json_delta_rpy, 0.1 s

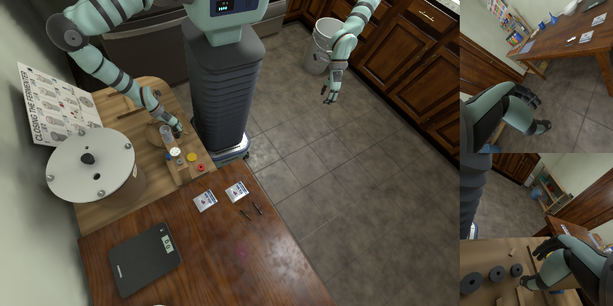R 233 -331 40, 0 0 -100, 74 67 0, 42, tips 13 12 104, 17 67 105, 3 67 105. L 411 288 223, 0 0 -100, -97 26 0, 32, tips 13 -17 104, 17 -61 105, 3 -62 105. Base. Camera 788 -346 868, -38 23 -90, 38 92 7

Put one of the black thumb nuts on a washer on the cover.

{"right": {"position": {"x": 0.1, "y": 2.0, "z": -3.5}, "rotation": {"roll": 0.0, "pitch": 0.0, "yaw": 0.6}, "grip": 0.52}, "left": {"grip": 0.41}}
